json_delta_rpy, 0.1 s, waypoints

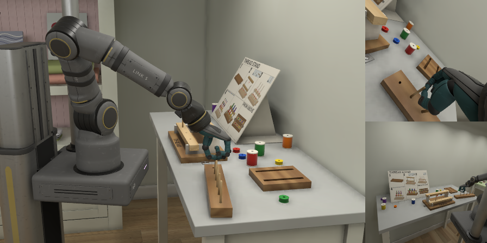R 417 -60 64, 0 0 -100, 97 25 0, 0, tips 15 33 90, 16 44 91, 5 36 59. Base. Camera 455 -1139 465, -12 96 -26, 99 12 0

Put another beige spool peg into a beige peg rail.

{"arm": {"rotation": {"roll": 0.4, "pitch": 0.3, "yaw": 0.4}, "grip": 0.06, "thumb": {"thumb_x": 0.0, "thumb_y": -6.2, "thumb_z": 0.0}, "index": {"index_x": -1.0, "index_y": 8.2, "index_z": 0.0}, "middle": {"middle_x": 0.0, "middle_y": 0.0, "middle_z": 1.6}}, "base": {"forward": 1.2, "left": -0.2, "turn_left": 0.0}}
